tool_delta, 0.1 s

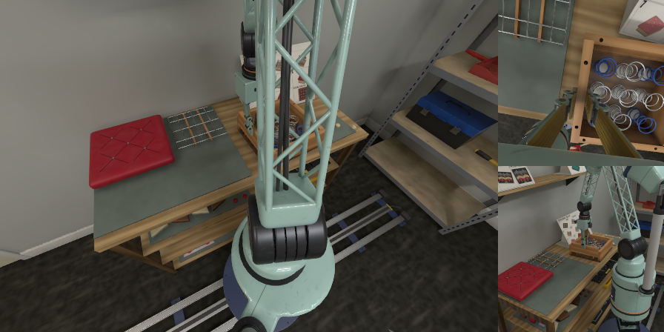R 22 558 606, 0 100 0, 88 0 48, 21. Base. Head -58 54. Camera 687, 0 81 59, 100 0 0

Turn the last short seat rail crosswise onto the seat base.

R500500504500500500488 B500500500
